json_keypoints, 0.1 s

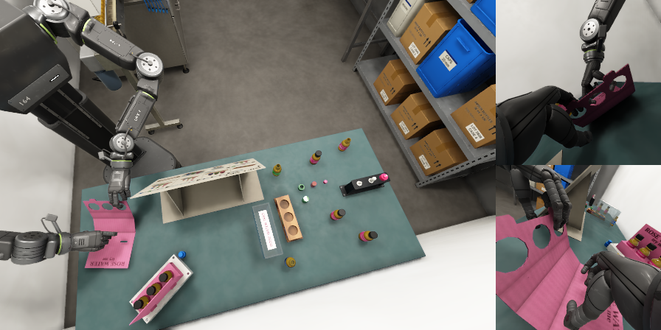R 541 -258 37, -14 20 -97, 82 57 0, 33, tips 11 8 92, 13 70 92, 5 36 62, -8 34 56, -18 33 50. L 524 -138 78, 25 -45 -86, -54 68 -50, 35, tips 12 -16 105, 20 -63 105, 5 -63 105, -8 -33 55, -18 -32 50. Base. Camera 1002 -28 853, -22 30 -93, 82 57 -1
{"right": {"points": [558.0, -281.6, 153.0, 519.7, -273.1, 36.6, 563.0, -243.2, 36.5], "thumb": [11.1, 8.1, 92.1], "index": [12.5, 70.2, 92.4], "middle": [5.2, 36.4, 62.0], "ring": [-7.9, 34.3, 55.6], "little": [-18.0, 33.0, 50.1]}, "left": {"points": [494.4, -84.6, 181.2, 509.2, -119.6, 64.1, 538.6, -156.8, 91.7], "thumb": [12.4, -15.9, 104.5], "index": [19.6, -63.2, 105.1], "middle": [5.3, -63.5, 104.8], "ring": [-8.4, -33.5, 55.0], "little": [-17.9, -32.5, 49.7]}, "base": [0.0, 0.0, 0.000]}

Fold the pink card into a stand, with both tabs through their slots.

{"right": {"points": [545.9, -263.9, 162.1, 508.0, -256.1, 45.5, 551.6, -225.8, 45.4], "thumb": [12.0, 7.6, 92.1], "index": [12.5, 70.2, 92.3], "middle": [5.2, 36.6, 61.4], "ring": [-7.9, 34.3, 55.7], "little": [-17.6, 33.0, 49.6]}, "left": {"points": [495.0, -84.9, 180.2, 509.5, -119.7, 63.1, 539.0, -157.0, 90.7], "thumb": [12.6, -15.8, 104.5], "index": [19.6, -63.3, 105.2], "ring": [-8.5, -33.5, 54.8], "little": [-17.6, -32.5, 49.7]}, "base": [0.0, 0.1, 0.000]}
